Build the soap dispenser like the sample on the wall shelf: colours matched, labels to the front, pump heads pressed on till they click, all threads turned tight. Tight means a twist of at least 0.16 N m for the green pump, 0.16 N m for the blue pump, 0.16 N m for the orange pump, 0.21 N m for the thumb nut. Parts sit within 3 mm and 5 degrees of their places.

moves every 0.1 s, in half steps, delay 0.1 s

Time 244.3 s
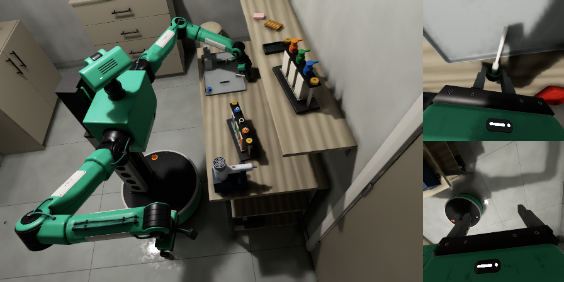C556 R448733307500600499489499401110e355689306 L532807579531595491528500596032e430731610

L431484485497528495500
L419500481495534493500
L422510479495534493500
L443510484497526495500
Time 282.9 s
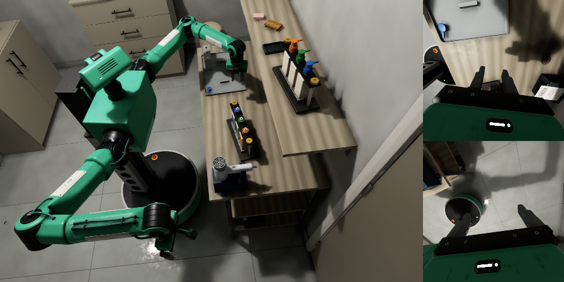C556 R447733307500600500489500401110e354688306 L512773539500600500599500486040e446725600

L496528610502440499500
L495530608502440499500
L495530608500440500500
L497530607500440500500
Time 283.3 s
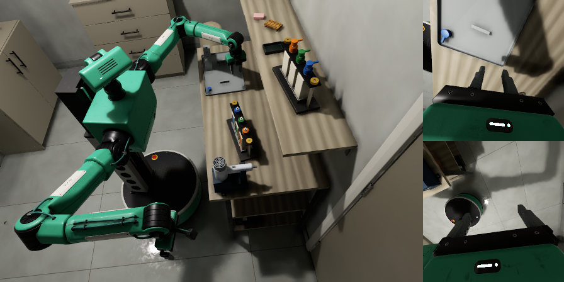C556 R447733307500600500489500401110e354688306 L511780563500600500595500532040e432728609

L498530609500440500500
L497530607502440499500
L496532606502440499500
L495532608500440500500
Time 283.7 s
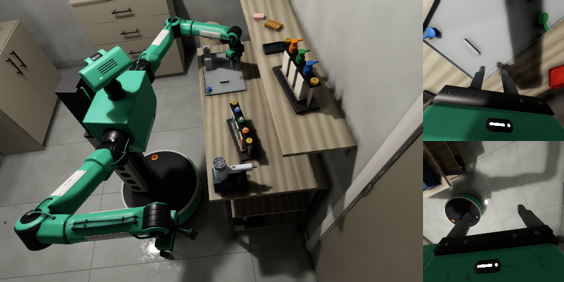C556 R447733307500600499489500401110e355688306 L511786584500600500574500567040e423731613

L496530606500442500500
L495532608503440500500e491500504
L497530604502442499500e500500503
L496526593502448499500e503502500
